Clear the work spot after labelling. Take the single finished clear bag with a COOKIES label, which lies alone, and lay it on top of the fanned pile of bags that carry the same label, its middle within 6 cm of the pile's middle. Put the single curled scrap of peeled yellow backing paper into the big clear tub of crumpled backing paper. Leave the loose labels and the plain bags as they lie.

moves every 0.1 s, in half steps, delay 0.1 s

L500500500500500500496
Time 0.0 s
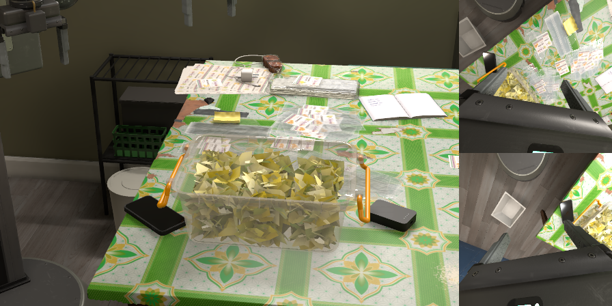C528 R407635596500600500581500559110e340546602 L491636673500600500581500559110e462557729

L496510502500510500500
L492528504500526500489
L488548506500542500500
L484566511500556500493
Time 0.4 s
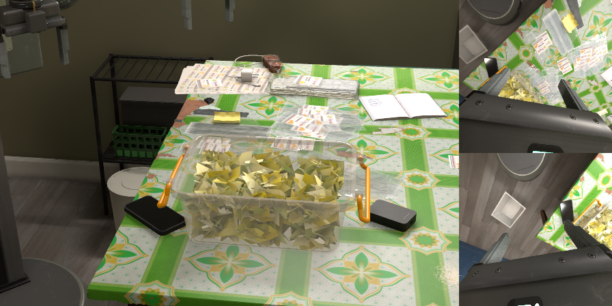C528 R407635596500600500581500559110e340546602 L490640674500600500588500548099e463558730

L483574512500564500500
L483572512500564500493
L481572511500564500500
L480574510500566500492
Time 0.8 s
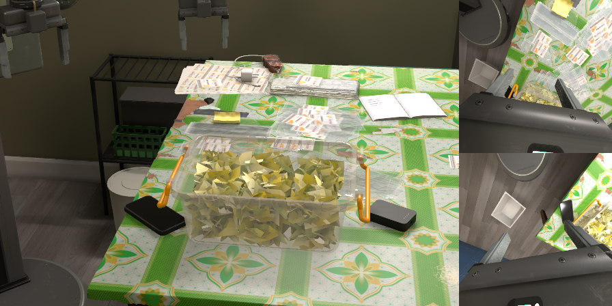C528 R407635596500600500581500559110e340546602 L486656676500600500600500503085e467565732

R498500499 L480574510500566500500
L481574511500566500493
L481574511500566500500
L481574511500566500493
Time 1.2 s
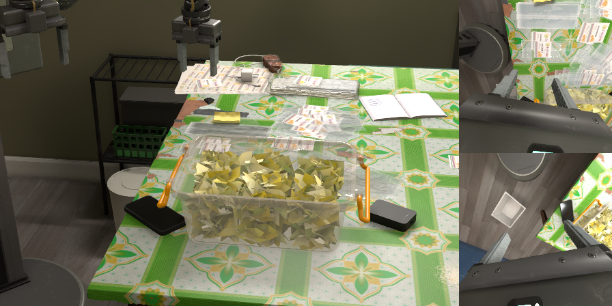C528 R407635596500600500581500559110e340546602 L482672678500600500589500455070e473572733

L480574513500566500500
L481572511499566502493
L481574511499566502500
L483576512500566500493
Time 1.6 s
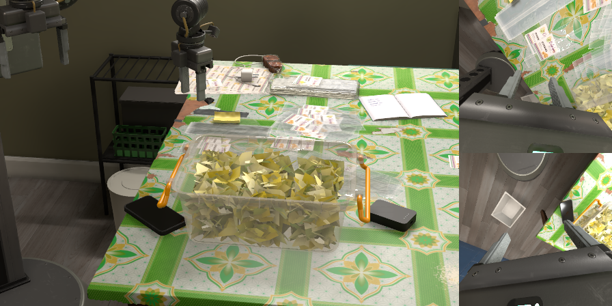C528 R407635596500600500581500559110e340546602 L478686681500600500562500421056e478581731

L481574511498564499500
L483570509498564499497
L484560511500556500500
L489544507500540500500
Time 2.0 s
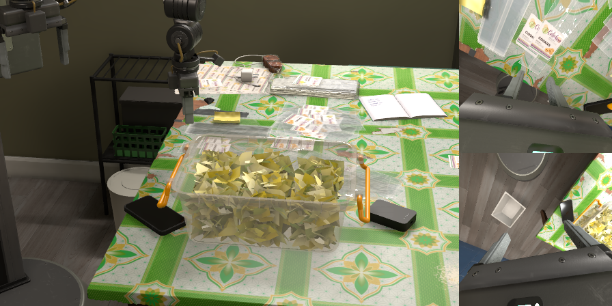C528 R407635596500600500581500559110e340546602 L474704683500600500512500401046e483591727

L493524502498522499500
L496508502498510499500
hold
L500500500
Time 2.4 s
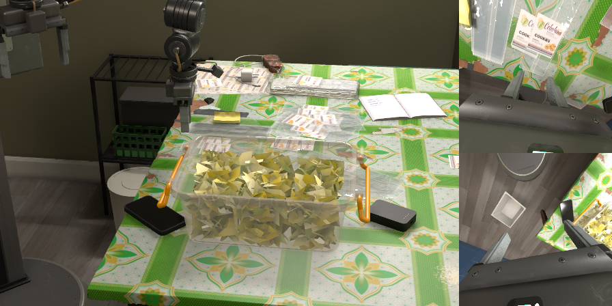C528 R407636596500600500581500559110e340546602 L473709684500600500497500400046e485595726

hold
hold
L494508501500502500500
L486522502500504500500
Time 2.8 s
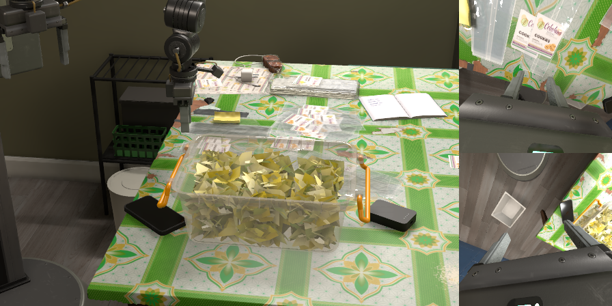C528 R407636596500600500581500559110e340546602 L473709684500600500497500400046e485595726

L480538503502508501500
L479552501500510500500
L482552501500508500500
L490540503
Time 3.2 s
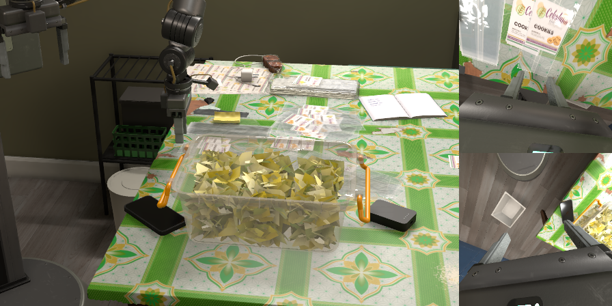C528 R407635596500600500581500559110e340546602 L469719685500600500491500400046e487600721

L497526500
L498516499
L500510500
L500508500
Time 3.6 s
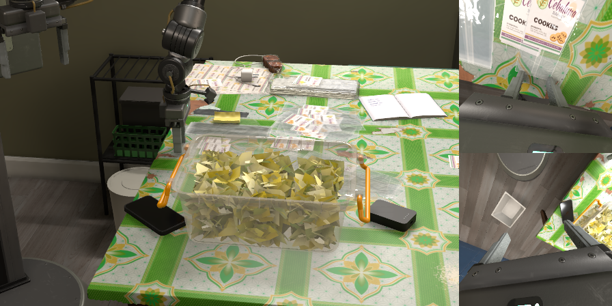C528 R407635596500600500581500559110e340546602 L468724685500600500490500401046e488605717

L500506500
hold
L499504502500500500490
L499504502500500500490
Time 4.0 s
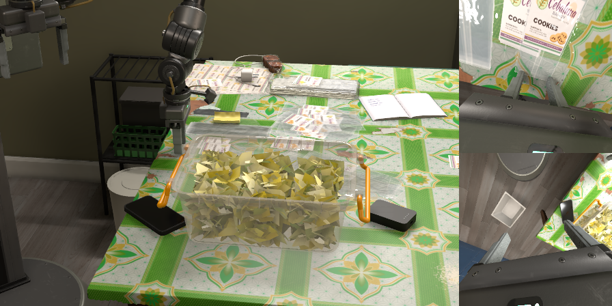C528 R407635596500600500581500559110e340546602 L468724684500600500490500401046e489606717

L499504502500500500490
L500504500500500500490
L500504500502500501490
L500504500502500501490
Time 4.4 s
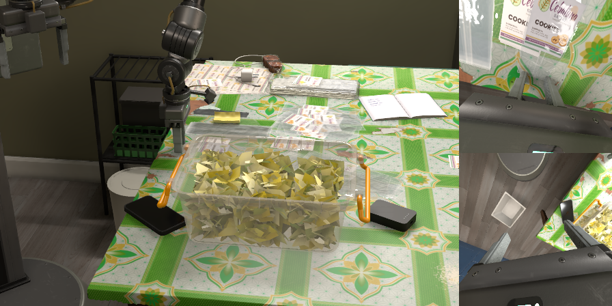C528 R407635596500600500581500559110e340546602 L468724684500600500490500401036e489606717

L499504502500500500490
L500504503500498500490
L500504503500498500490
L500504503500500500492
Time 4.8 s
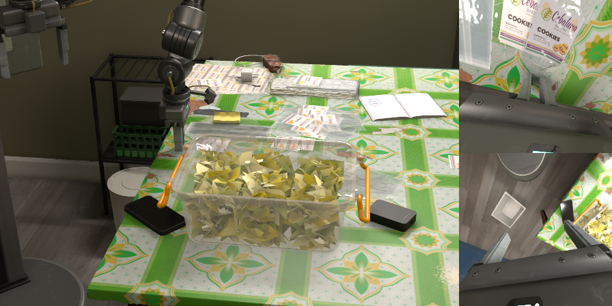C528 R407635596500600500581500559110e340546602 L468724684500600500490500400010e489606717

L499504502500500500495
hold
hold
hold
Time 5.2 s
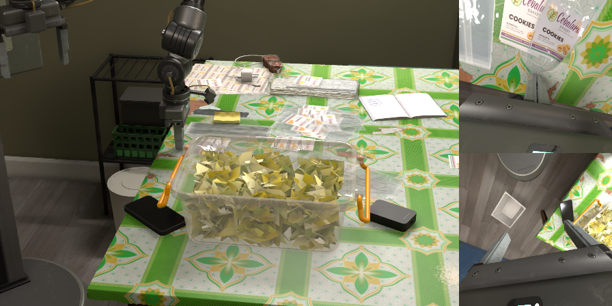C528 R407635596500600500581500559110e340546602 L468724685501600500490500400000e489606717

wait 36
L500500500
L500482500
L500460500
L500452500
L497460500
